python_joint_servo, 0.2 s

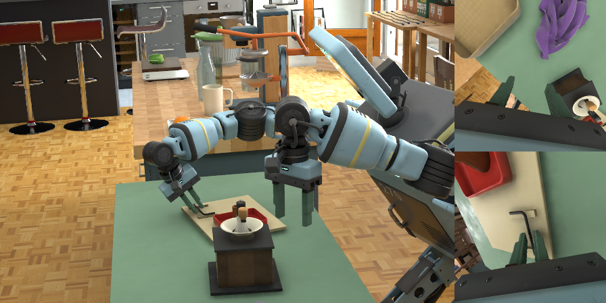R joints 137 31 -119 48 120 -109 104, 581 -361 816, -51 1 -86, 86 -2 -51, 13. L joints 151 36 -90 60 100 -113 -131, 613 330 1042, 1 0 -100, 40 -92 0, 60. Torso joints 263. Base. Camera 1257 1610 1626, -35 -89 -30, -92 38 -4
right.servo_j([2.383, 0.546, -2.070, 0.843, 2.092, -1.905, 1.820])
right.gripper.move(0.013)
left.servo_j([2.643, 0.631, -1.568, 1.039, 1.753, -1.974, -2.290])
left.gripper.move(0.060)
torso.move(0.263)
base.move(0.000, 0.000, 0.000)

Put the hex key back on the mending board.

right.servo_j([2.388, 0.498, -2.059, 0.738, 2.085, -1.961, 1.775])
